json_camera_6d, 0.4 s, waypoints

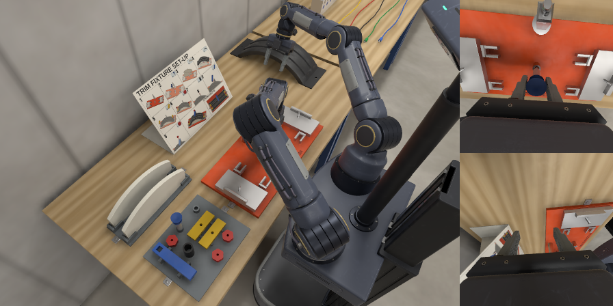R 194 -388 1388, -24 82 52, 81 46 -36, 70. L 148 -74 1204, 0 60 80, 58 -65 48, 37. Base. Camera 1046, -1 -60 -80
{"right": {"position": [0.194, -0.388, 1.388], "rotation": [0.531, -0.338, 0.777, 0.813, 0.460, -0.356], "gripper": 0.070}, "left": {"position": [0.148, -0.074, 1.204], "rotation": [-0.812, -0.467, 0.350, 0.584, -0.651, 0.484], "gripper": 0.037}, "base": [0.000, 0.000, 0.000]}

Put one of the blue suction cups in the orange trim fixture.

{"right": {"position": [0.194, -0.388, 1.388], "rotation": [0.531, -0.338, 0.777, 0.813, 0.460, -0.356], "gripper": 0.070}, "left": {"position": [0.147, -0.070, 1.211], "rotation": [-0.812, -0.467, 0.351, 0.584, -0.652, 0.484], "gripper": 0.027}, "base": [0.000, 0.000, 0.000]}
